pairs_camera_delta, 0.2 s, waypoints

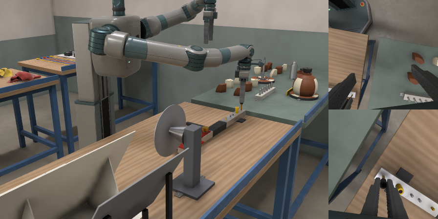R 413 -52 1791, 0 94 33, -21 33 -92, 15. L 260 -409 1980, 0 94 33, 31 -32 89, 128. Base. Camera 648, -1 -94 -33

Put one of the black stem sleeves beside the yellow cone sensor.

R: position x=+0 y=+32 z=+11 rotation rx=-0.2 ry=+0.0 rz=+0.0 grip=-15 | L: position x=+0 y=+0 z=-1 rotation rx=+0.0 ry=+0.0 rz=-0.1 | base forward=+0 left=+0 turn_left=+0.0
